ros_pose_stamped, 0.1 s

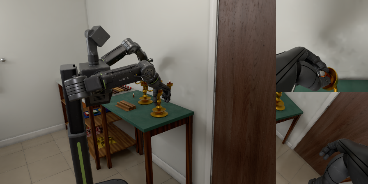R 304 -454 332, 0 0 -100, 94 34 0, 55, tips 13 5 105, 20 73 106, 5 73 105, -8 34 55, -17 33 50. L 614 475 265, 15 -8 -99, -68 -73 -4, 7, tips 13 -27 104, 20 -46 105, 5 -47 105, -8 -36 47, -19 -35 43. Base. Camera -82 -1378 695, 27 92 -29, 95 -30 -6
right_pose: {position: {x: 0.3037, y: -0.4539, z: 0.3323}, orientation: {x: -0.573, y: -0.820, z: 0.000, w: 0.002}}
right_gripper: {position: 0.0551}
right_thumb: {thumb_x: 0.0128, thumb_y: 0.0054, thumb_z: 0.1047}
right_index: {index_x: 0.0201, index_y: 0.0731, index_z: 0.1055}
right_middle: {middle_x: 0.0052, middle_y: 0.0730, middle_z: 0.1055}
right_ring: {ring_x: -0.0079, ring_y: 0.0336, ring_z: 0.0554}
right_little: {little_x: -0.0175, little_y: 0.0326, little_z: 0.0498}
left_pose: {position: {x: 0.6141, y: 0.4752, z: 0.2651}, orientation: {x: 0.926, y: -0.368, z: 0.083, w: 0.011}}
left_gripper: {position: 0.0069}
left_thumb: {thumb_x: 0.0130, thumb_y: -0.0272, thumb_z: 0.1041}
left_index: {index_x: 0.0198, index_y: -0.0461, index_z: 0.1055}
left_middle: {middle_x: 0.0050, middle_y: -0.0473, middle_z: 0.1051}
left_ring: {ring_x: -0.0082, ring_y: -0.0361, ring_z: 0.0472}
left_little: {little_x: -0.0186, little_y: -0.0347, little_z: 0.0428}
base: {forward: 0.0000, left: 0.0000, turn_left: 0.000}

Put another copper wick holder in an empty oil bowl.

right_pose: {position: {x: 0.3038, y: -0.4538, z: 0.3323}, orientation: {x: -0.573, y: -0.820, z: 0.000, w: 0.001}}
right_thumb: {thumb_x: 0.0129, thumb_y: 0.0049, thumb_z: 0.1047}
right_index: {index_x: 0.0200, index_y: 0.0733, index_z: 0.1055}
right_middle: {middle_x: 0.0052, middle_y: 0.0736, middle_z: 0.1054}
right_ring: {ring_x: -0.0080, ring_y: 0.0337, ring_z: 0.0556}
right_little: {little_x: -0.0172, little_y: 0.0325, little_z: 0.0498}
left_pose: {position: {x: 0.6134, y: 0.4753, z: 0.2658}, orientation: {x: 0.926, y: -0.368, z: 0.083, w: 0.011}}
left_gripper: {position: 0.0045}
left_thumb: {thumb_x: 0.0130, thumb_y: -0.0262, thumb_z: 0.1041}
left_index: {index_x: 0.0198, index_y: -0.0451, index_z: 0.1055}
left_middle: {middle_x: 0.0050, middle_y: -0.0463, middle_z: 0.1051}
left_ring: {ring_x: -0.0091, ring_y: -0.0365, ring_z: 0.0477}
left_little: {little_x: -0.0182, little_y: -0.0347, little_z: 0.0435}
base: {forward: -0.0001, left: 0.0002, turn_left: 0.000}
